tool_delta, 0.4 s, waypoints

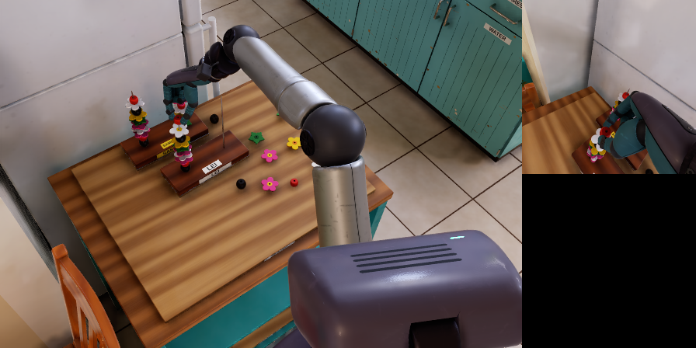R -169 896 810, -19 93 -32, -91 -4 42, 8, tips 15 28 125, 16 57 126, 7 45 63, -10 43 56, -22 42 51. Base. Camera 1141, 2 81 59, 100 -2 0

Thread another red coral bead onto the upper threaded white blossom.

R491498522500500500492t501512497i502488496m500500500r500500500l500500500
